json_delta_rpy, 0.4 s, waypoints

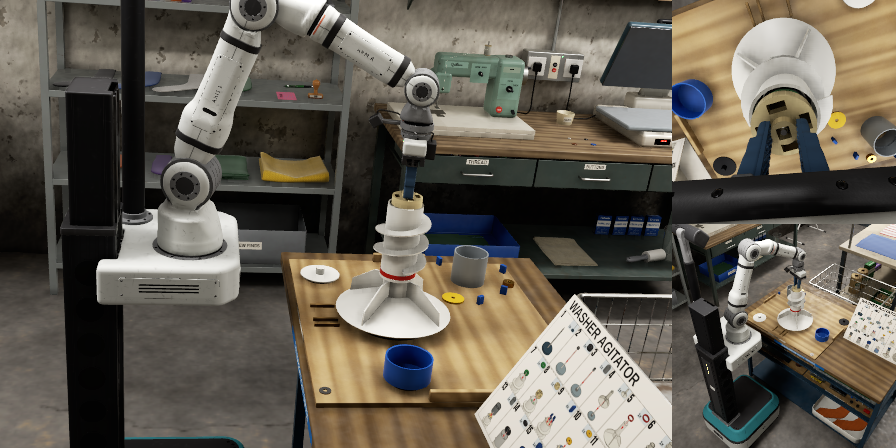R 520 -103 328, 0 1 -100, 22 98 0, 23. Base. Camera 88 -1752 917, 16 91 -37, 99 -13 9

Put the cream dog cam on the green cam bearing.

{"arm": {"position": {"x": 0.3, "y": 0.2, "z": -10.9}, "grip": 0.16}, "base": {"forward": 0.1, "left": 0.0, "turn_left": 0.0}}
